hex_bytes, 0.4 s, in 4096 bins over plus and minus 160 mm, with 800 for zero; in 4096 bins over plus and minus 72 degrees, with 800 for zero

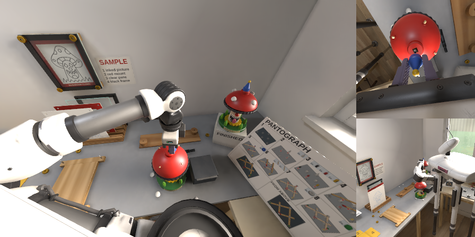R -22 389 262, 0 100 0, 4 0 100, 29. Base. Head 18 43. Camera 1416, 0 68 74, 100 0 0

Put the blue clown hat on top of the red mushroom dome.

878800887800800800FFF800800800800800
